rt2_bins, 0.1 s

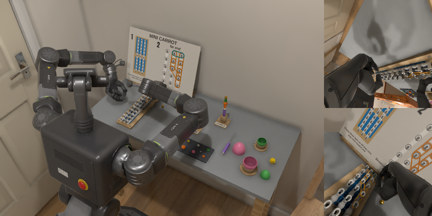R 595 71 29, 15 4 -99, 96 23 16, 0, tips 17 43 106, 19 54 108, 6 45 63, -10 43 56, -22 42 51. L 479 187 61, -25 -93 -28, 38 -36 85, 1, tips 18 -35 106, 18 -59 108, 6 -43 74, -10 -40 66, -22 -39 59. Base. Camera -419 -680 1132, 59 42 -69, 54 -84 -5

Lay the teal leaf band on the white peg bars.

0 127 129 129 130 128 125 255 128 128 128 128 128 128 128 128 128 128 128 128 128 128 128 128 128 128 128 128 128 252 128 128 128 128 128 128 128 128 128 128 128 128 128 128 128 128 128 128
